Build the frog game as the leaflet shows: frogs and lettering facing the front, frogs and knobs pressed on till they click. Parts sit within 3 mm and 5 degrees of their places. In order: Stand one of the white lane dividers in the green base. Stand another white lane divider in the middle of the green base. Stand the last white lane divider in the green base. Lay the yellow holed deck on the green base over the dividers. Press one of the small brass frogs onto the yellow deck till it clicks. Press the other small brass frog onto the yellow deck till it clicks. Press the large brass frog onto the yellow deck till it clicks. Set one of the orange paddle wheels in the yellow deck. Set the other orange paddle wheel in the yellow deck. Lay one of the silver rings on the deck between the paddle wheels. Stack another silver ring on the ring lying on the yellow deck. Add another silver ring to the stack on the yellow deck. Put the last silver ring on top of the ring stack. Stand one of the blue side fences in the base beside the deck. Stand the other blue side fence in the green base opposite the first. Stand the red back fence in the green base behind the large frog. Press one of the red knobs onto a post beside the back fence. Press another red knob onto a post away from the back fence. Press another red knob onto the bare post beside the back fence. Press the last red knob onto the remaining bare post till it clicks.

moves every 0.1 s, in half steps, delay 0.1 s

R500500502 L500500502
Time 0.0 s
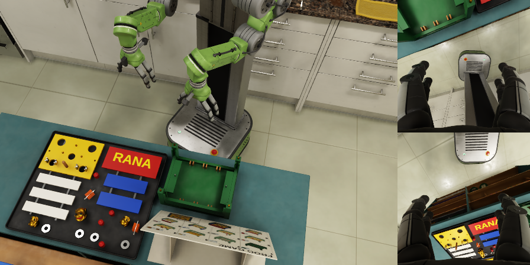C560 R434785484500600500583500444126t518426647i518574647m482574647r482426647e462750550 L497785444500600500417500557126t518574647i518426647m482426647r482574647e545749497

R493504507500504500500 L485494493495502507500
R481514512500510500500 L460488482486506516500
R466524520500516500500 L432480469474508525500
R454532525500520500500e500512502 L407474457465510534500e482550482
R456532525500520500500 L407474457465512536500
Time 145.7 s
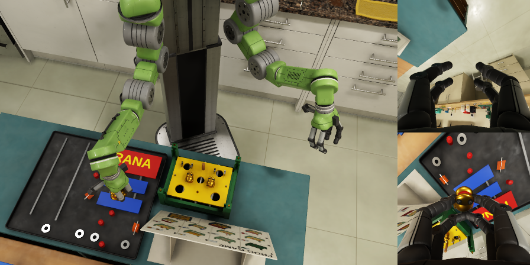C560 R429792362500600500431500573022t519483645i518520646m482508642r482499640e445751434 L609778399523590463578506562043t518530646i518471646m482470646r482529646e560762477

R518478502500520500500t499534480i502450463 L526498521500492500500
R539480506498540502500i502450463 L544498540500486500500
R560496512498562504500i502450463 L560496556500480500500
R570508513498576504500i502450463 L569494563500478500500
R574510513498582502500i502450463 L571494563502478500500
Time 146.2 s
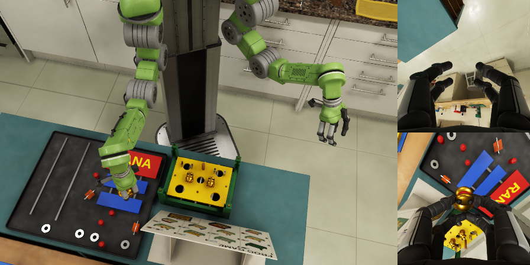C560 R440790363497600500469499595022t519483645i518520646m482508642r482499640e450753436 L622778410527590467568506573043t518530646i518471646m482470646r482529646e562762480

R575512510498584502500i502450463 L560496552502480500500
R575514508500584502500i502450463e524514500 L542496538502484500500
R573512509500582502500i502450463e524500500 L525498524
R571512511500582502500i503450463e524496498 L509498511500496498500
R572512513502584504500i503450463e524494496 Le498504500
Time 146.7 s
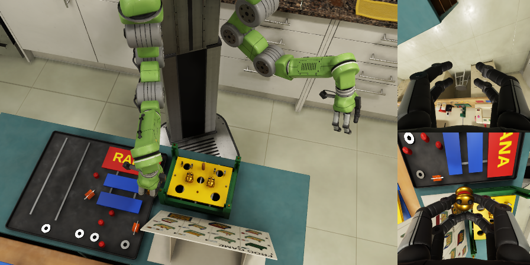C560 R460794365495600502544500590022t519483645i518520646m482508642r482499640e456756437 L632777418531591471560505580043t518530646i518471646m482470646r482529646e565761481

R571512511502584502500i503450463e523492492 Le500504498
R573510509502584502500i503450463e523492490 Le502504498
R573512509502584502500i503450463e523494490 Le502504498
R571510511502584502500i503450463e523494490 Le502504498
R571510511502584500500i503450463 Le498492500
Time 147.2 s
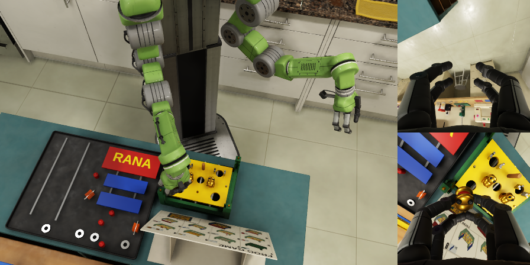C560 R480798367496600508594501534022t519483645i518520646m482508642r482499640e463755434 L632777418531590471559505580043t518530646i518471646m482470646r482529646e565763481

R569524511502580500500i503450463
R565544509504576500500i503450463
R547556507502558500500t498534481i503450463
R523558506500530498500i503450463
R504544504500512498500i503450462
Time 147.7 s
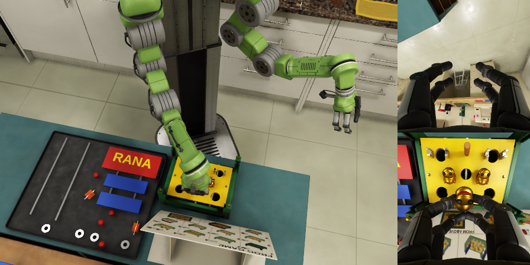C560 R495809369501599511598502478022t519483645i518520646m482508642r482499640e467767432 L632777418531591471559505580043t518530646i518471646m482470646r482529646e565761481

R498524502i503450462
Ri503450462
R498502502i504450462
R498502502i504450462
Ri504450462
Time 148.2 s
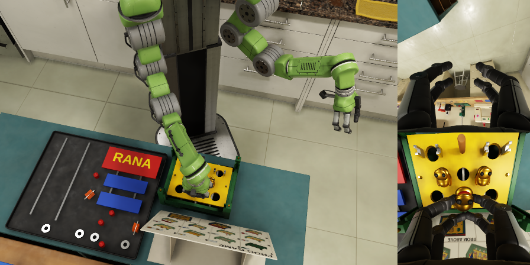C560 R495813369501599511597501476022t519483645i518520646m482508642r482499640e467770432 L632777419531590471559505580043t518530646i518471646m482470646r482529646e565761481

Ri504450462
Ri504450462
Ri504450462
Ri504450462
Ri504450462
Ri504450462 L500498502
R496498502i504450462
Ri504450462
Ri504450462
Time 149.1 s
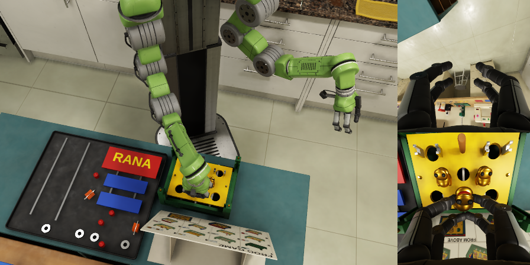C560 R495813369502599511597501476022t519483645i518520646m482508642r482499640e467770432 L633777418531590471559505580043t518530646i518471646m482470646r482529646e565761481

Ri504450461
Ri504450461
Ri504450461
Ri504450461
Ri504450461
Ri504450461
Ri504450461
Ri504450461
Ri504450461
Ri504450461
Ri504450461
Rt499533481i504449461
Ri504449461
Ri505450461
Ri505450461
R500498502498498498500i505450461
R500500502489490495500t498533482i505449461
R498502504485484491500i505449461e489520525
R498508504489488493500i505449461
R498514502i505450461
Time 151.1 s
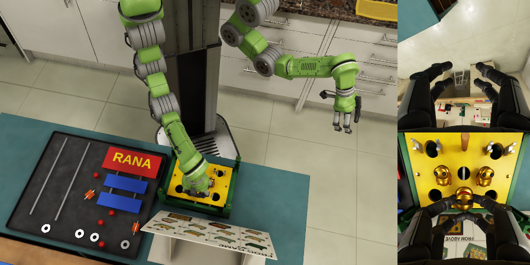C560 R495814369505600505599496484022t519482645i518520646m482508642r482499640e465773436 L633777418531591471559505580043t518530646i518471646m482470646r482529646e565761481

R498520502i505450461
R498520500i505450461
R496520502i505450461
R494526503i505450461
R494528503t500535479i500451465
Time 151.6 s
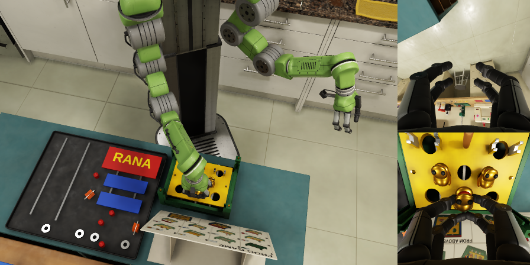C560 R495816369506600503599495485022t519482645i518520646m482508642r482499640e465775436 L633777419531590471559505580043t518530646i518471646m482470646r482529646e565761481

hold
hold
R496516502
R496506502
R498500502
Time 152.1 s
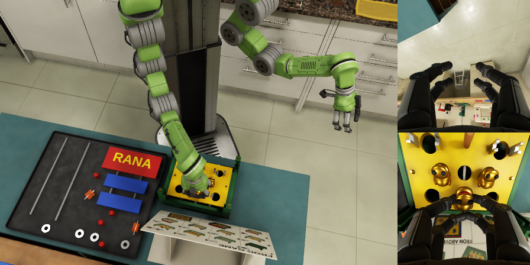C560 R495817369506600503599494485021t520483645i518520646m482508642r482499640e465775437 L633777419531590471559505580043t518530646i518471646m482470646r482529646e565761481

R500494502
R500492502
hold
L498498504
hold
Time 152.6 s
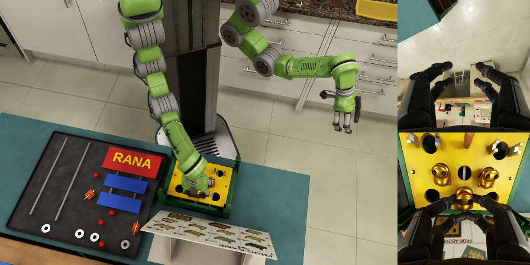C560 R495816370505600504599495485021t520483645i518520646m482508642r482499640e465775437 L633777418531590471559505580043t518530646i518471646m482470646r482529646e565761481

R498496500
R498498500t499522490i500466483m500476486r500519488
Rt500504498i500494498m500495498r500504498
R500498502500500500500t500499500i500501500m500501500r500499500
R500496502t500498500i500501500m500501500r500499500
Rt500499500i500502500m500501500r500499500
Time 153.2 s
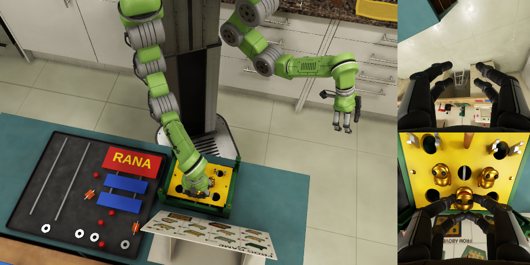C560 R495816369505600503599496485026t520480645i518522647m482510643r482497640e465775437 L633777418531590471559505580043t518530646i518471646m482470646r482529646e565761481

R498494502t500499500i500502500m500501500r500498500
R498482502t500493500i500507499m500511501r500487502
R498458500t499488500i500510499m500516502r500479504
R498432498t499488500i500509499m500516503r500479505
R496408496t499495501i500503500r500485504
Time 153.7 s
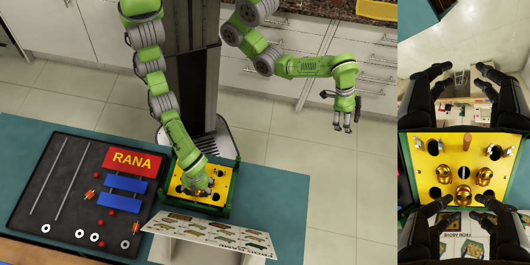C560 R495808369505600503599495485047t519468646i518532646m482524645r482479644e466770435 L633777419531590471559505580043t518530646i518471646m482470646r482529646e565761481

R491390489500500500500t499502500i500498500m500506501r500492502
R481384476498500500500t500504500r500496501
R467400455496502500500
R446440429494502503500r500498500
R423478417494502503500
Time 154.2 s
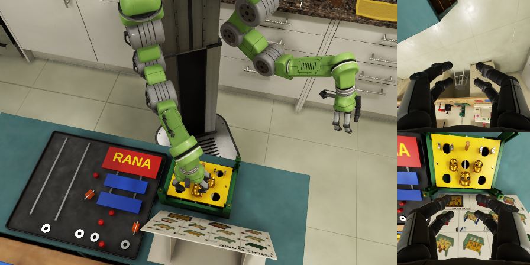C560 R488783359504600501599496484044t519470646i518530646m482530646r482471646e465748427 L633777419531590471559505580043t518530646i518471646m482470646r482529646e565761481

R402498424492504503500r500499500
R389504441490506505500
R381504460488504505500
R376504469488504505500
R376504469488506505500
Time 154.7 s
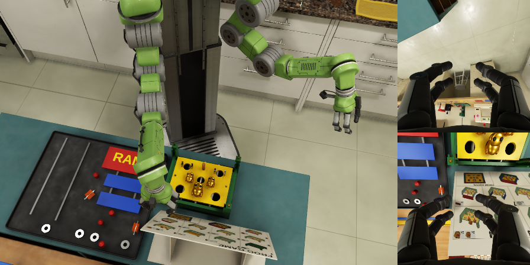C560 R459783344501600493598498481044t519470646i518530646m482530646r482470646e455750419 L632777419531590471559505580043t518530646i518471646m482470646r482529646e565761481

R388520467488506505500
R411554471490504505500
R437588476494502505500
R465612488
R483622496496502502500
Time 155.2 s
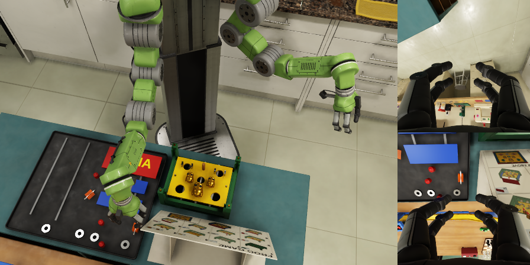C560 R437800336498599488598500478044t519470646i518530646m482530646r482470646e447761417 L632777418531590471559505580043t518530646i518471646m482470646r482529646e565761481

R494620501
R500608502
R502586504
R502560504
R502532504
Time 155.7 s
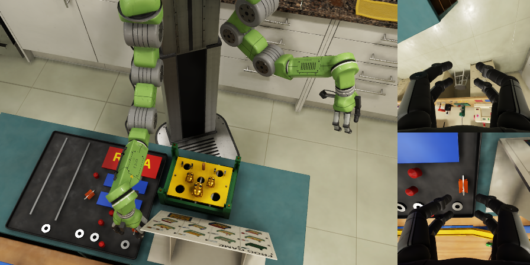C560 R436825336497599487597500477044t519470646i518530646m482530646r482470646e447771421 L632777418531590471559505580043t518530646i518471646m482470646r482529646e565761481

R502512502
R502504502
hold
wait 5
R502498502
hold
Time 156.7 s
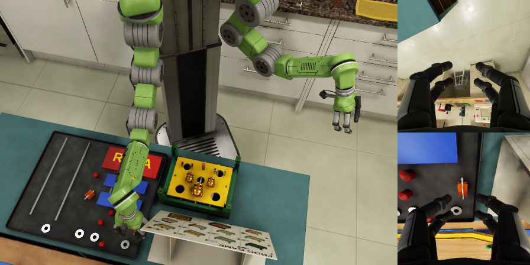C560 R437827336497599487597500477044t519470646i518530646m482530646r482470646e448772421 L632777418531590471559505580043t518530646i518471646m482470646r482529646e565761481

hold
hold
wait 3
R496510502t500504500i500495500m500495500r500505500
R494520505t500510500i500489500m500490500r500511500
R496522504t500511500i500489500m500489500r500511500
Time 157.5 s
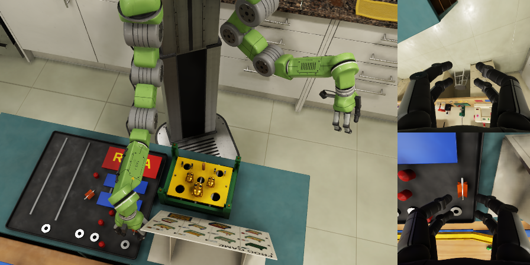C560 R436830336497599487597500477036t519474646i518526646m482526646r482474646e447773421 L632777419531590471559505580043t518530646i518471646m482470646r482529646e565761481

R498516502t500511500i500488500m500489500r500511500
R500512502t500511500i500488500m500489500r500511500
R500510500t500502500i500496499m500497499r500504499
R500508502t500504498i500492497m500493497r500507497
R500512502
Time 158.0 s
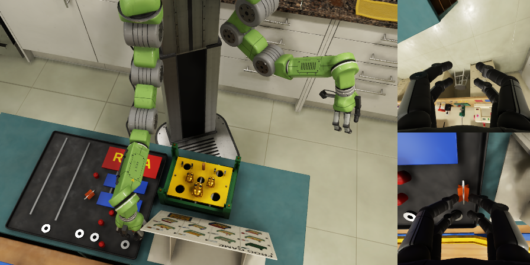C560 R436833336497599487597500477017t519483646i518516646m482514645r482487645e447773421 L632777419531590471559505580043t518530646i518471646m482470646r482529646e565761481

R498512502t500509498i500489497m500492498r500508498
R498512502t500510497i500488496m500493498r500507498
R500508502t500510497i500487496m500494498r500507498
R500502502t500507498i500489496m500493498r500507498
R500502504t500508497i500487495m500493497r500507497
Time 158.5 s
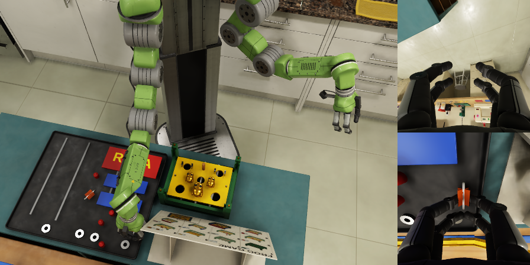C560 R436835336497599487597500477006t519489645i518511645m482507643r482494643e447774421 L632777418531590471559505580043t518530646i518471646m482470646r482529646e565761481

R500504504t500509497i500486495m500491497r500509497
Rt500510496i500484494m500490496r500510496
R500496502t500511495i500483493m500489495r500511495
R500470502t500512495i500483492m500488494r500512494
R500438502
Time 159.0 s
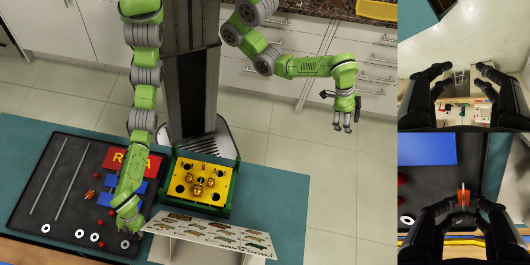C560 R436833336497599487597500477005t519489645i518510646m482506644r482495644e447773422 L632777418531590471559505580043t518530646i518471646m482470646r482529646e565761481

R500402504498498500500
R505380506500496500500
R513368511500492500500
R526370517502488500500
R549388531502476500500
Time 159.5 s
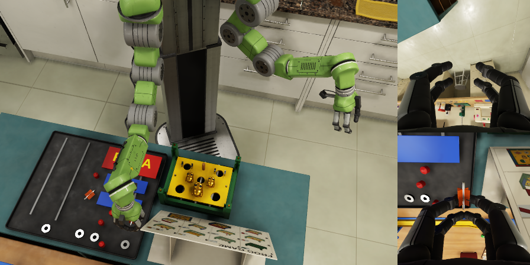C560 R439803339498599486599500483005t519489645i518510646m482506644r482495644e448765421 L632777419531590471559505580043t518530646i518471646m482470646r482529646e565761481

R573412545502462500500
R595446561502450500500
R608476571502444500500
R614492577502440500500
R614494575502438500500
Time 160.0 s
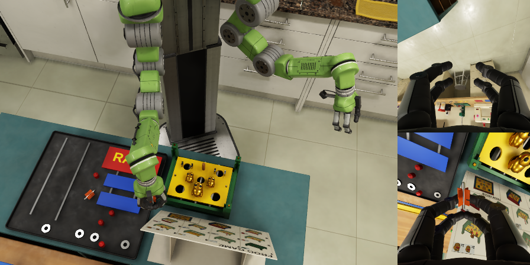C560 R465790354503599486596501527005t519490645i518510646m482506644r482495644e456762432 L633777419531590471559505580043t518530646i518471646m482470646r482529646e565761481

R614494575502438500500
R614492575502440498500
R614492575502440498500
R614494575502438500500
R614494575502438500500
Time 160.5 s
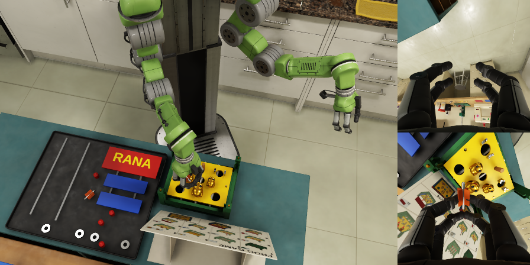C560 R495788373510599490567501574005t519490645i518510646m482506644r482495644e463760443 L633777419531590471559505580043t518530646i518471646m482470646r482529646e565761481

R614498573502440500500
R608518569502444500500e524492518 Le500502500
R593546563502450500500e520506518
R565582544502464498500
R535608525502480498500
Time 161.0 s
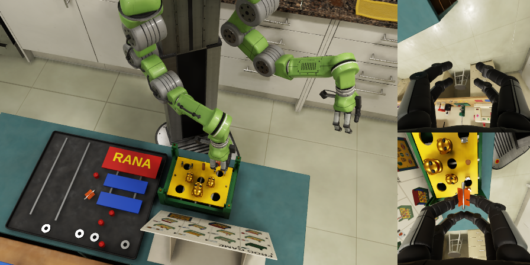C560 R521798389511599497527500596005t519490645i518510646m482506644r482495644e469762448 L633777419531590471559505580043t518530646i518471646m482470646r482529646e565762481

R513598511500492498500
R502572504
R498540502
R498518502500500498500
R498506502
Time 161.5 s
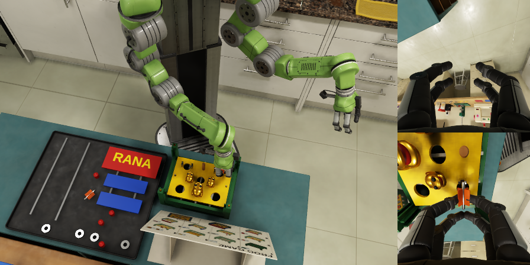C560 R523815390512599497524500597005t519490645i518510646m482506644r482495644e468771450 L633777419531590471559505580043t518530646i518471646m482470646r482529646e565762481

Rt500511495i500482491
R498500500
R498500500
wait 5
R496500500
hold
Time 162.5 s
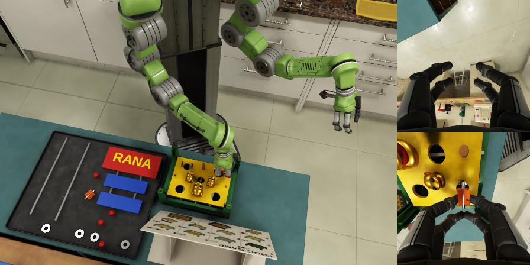C560 R523815390512599497524500597005t519489645i518510646m482506644r482495644e468771450 L633777419531590471559505580043t518530646i518471646m482470646r482529646e565762481

hold
R498498502
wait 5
R498504498513496509500
R500510496526494517500
R500510496520496514500
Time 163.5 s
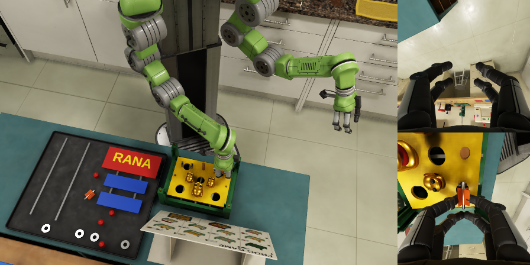C560 R523816390506600507522492597005t519489645i518510646m482506644r482495644e472768445 L633777419531590471559505580043t518530646i518471646m482470646r482529646e565762481

R500508500
R498508502
R496508504500500498500
hold
hold
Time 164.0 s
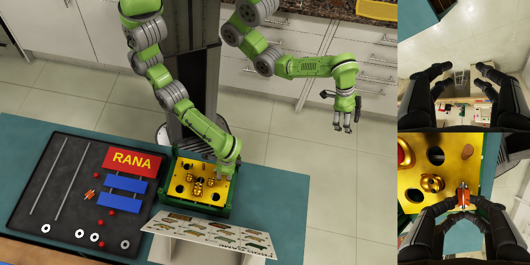C560 R523819390504599510521489597005t519489645i518510646m482506644r482495644e473768444 L633777419531590471559505580043t518530646i518471646m482470646r482529646e565762481

hold
hold
hold
R498502502t500505498i500490496m500494497r500506497
R498504502t500499500i500499500m500499500r500501500
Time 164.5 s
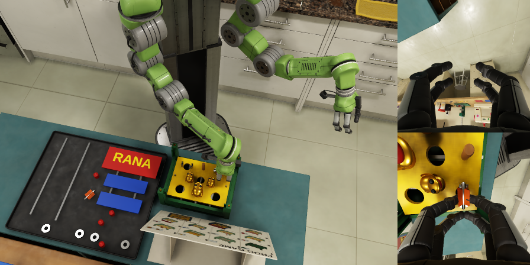C560 R523819390504599510521489597005t519489645i518510646m482506644r482495644e473768444 L633777419531590471559505580043t518530646i518471646m482470646r482529646e565762481

R498504502i500501500m500501500r500499500
Rt500499500i500502500m500502500r500498500
Rt500498500i500502500m500502500r500498500
R498498500t500497500i500503500m500503500r500497500
R496496500t500490500i500510500m500510501r500489501
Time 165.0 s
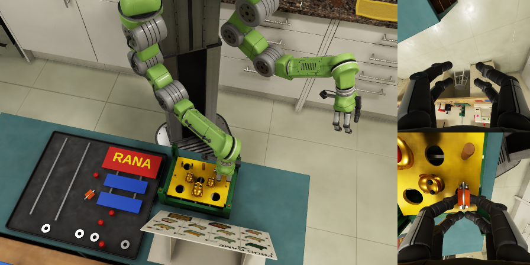C560 R523820390504599510521489597011t519486646i518513646m482509644r482492644e473768444 L633777419531590471559505580043t518530646i518471646m482470646r482529646e565762481

R496488500t500486500i500515500m500517502r500482502
R496466502t500487501i500514501m500518502r500482502
R488442501500504500500r500487501
R457424494500518502500m500507501
R423422490500534502500i500502500
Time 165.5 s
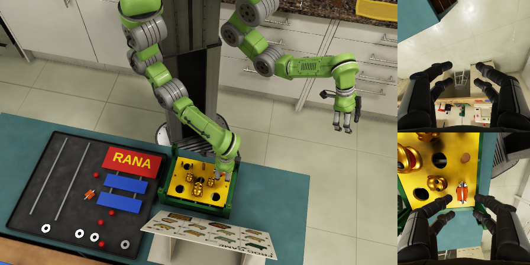C560 R519808390505599509527490596041t519471647i518529647m482528646r482472646e471763444 L633777419531591471559505580043t518530646i518471646m482470646r482529646e565762481

R390452485500546504500t500499500
R370488483500554504500m500501500r500499500
R363508482500560504500e453506527
R363514480501560506500e460506524
R363514480501560506500e468508517
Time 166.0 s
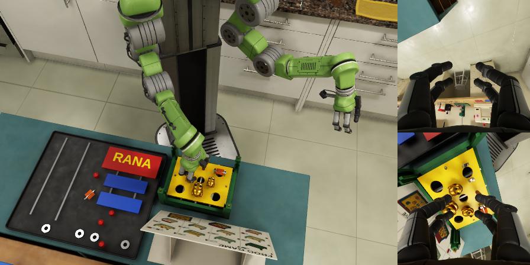C560 R487804385506600507569491572043t519470647i518530647m482530647r482471646e459762451 L632777419531590471559505580043t518530646i518471646m482470646r482529646e565761481

R363514482501560506500e471506513
R363514482501560506500e475506507
R361516482501560506500e478508498
R361516482499560506500
R361514482499560506500
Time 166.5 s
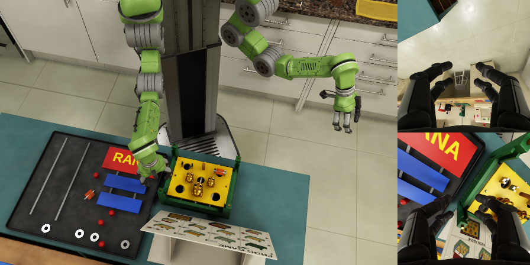C560 R451808380506600504597493525043t519470647i518530647m482530647r482470646e452764452 L633777419531590471559505580043t518530646i518471646m482470646r482529646e565762481

R363514482501560506500
R363514482501560506500
R361516482499560506500
R361514482499560506500
R363514482499558506500
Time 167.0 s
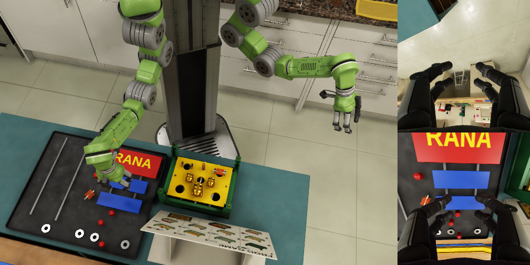C560 R415811375504600501596496471043t519470647i518530647m482530647r482470646e442767443 L633777418531590471559505580043t518530646i518471646m482470646r482529646e565762481

R365518482499558506500
R374534483499554506500
R392552487499548506500e450506467
R433560493498530504500
R472556497498514504500
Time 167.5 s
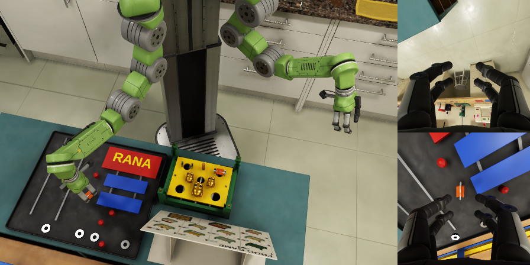C560 R386822371502600501575499434043t519470647i518530647m482530647r482470646e429769434 L632777418531590471559505580043t518530646i518471646m482470646r482529646e565762481

R494536501
R500516502
hold
R500502502
R500502502
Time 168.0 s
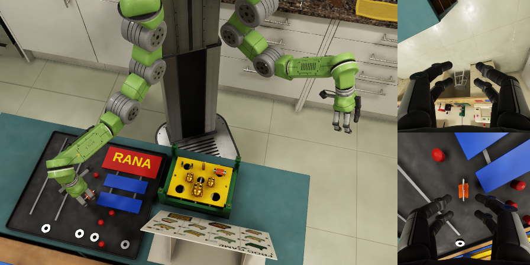C560 R385827371500600500573500432043t519470647i518530647m482530647r482470646e429771434 L632777419531590471559505580043t518530646i518471646m482470646r482529646e565762481

R500500502
hold
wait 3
R502498502
hold
hold
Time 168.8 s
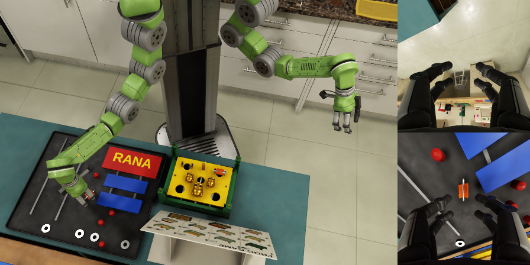C560 R385828371500600500573500432043t519470647i518530647m482530647r482470646e429771434 L632777418531590471559505580043t518530646i518471646m482470646r482529646e565762481

hold
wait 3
R500516502t500506500i500494500m500494500r500505500
R500534504t500512500i500488500m500489500r500511500
R500536504t500512500i500487500m500488500r500511500
R500526502t500513500i500487500m500488500r500511500
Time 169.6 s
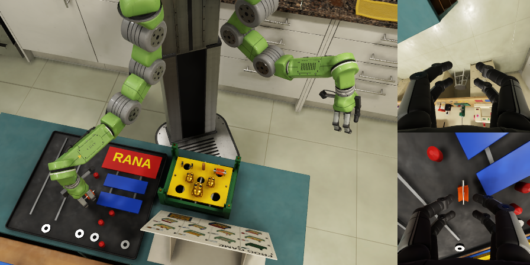C560 R385833371500600500573500432024t519480647i518520647m482521647r482479646e429773434 L632777418531590471559505580043t518530646i518471646m482470646r482529646e565762481

R500514502t500506500i500494500m500489500r500511500
R500506502t500506500i500494500m500495500r500504501
Ri500495499m500496499r500505500
R500500502t500504498i500493497m500495498r500504498
R500500502t500508496i500487494m500488495r500512495
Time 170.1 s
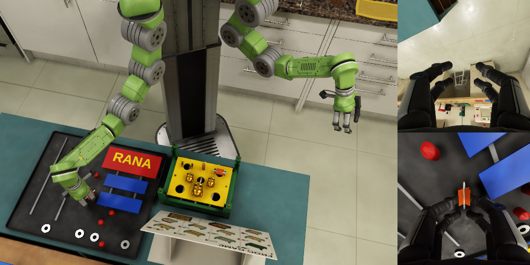C560 R385836371500600500573500432008t519488647i518513647m482511646r482488646e429774434 L632777418531590471559505580043t518530646i518471646m482470646r482529646e565762481

Rt500513494i500482491m500483492r500516492
Ri500482492r500514493
R502492502i500482492m500488494r500512494
R506470503500502500500i500481491
R517448506500504500500
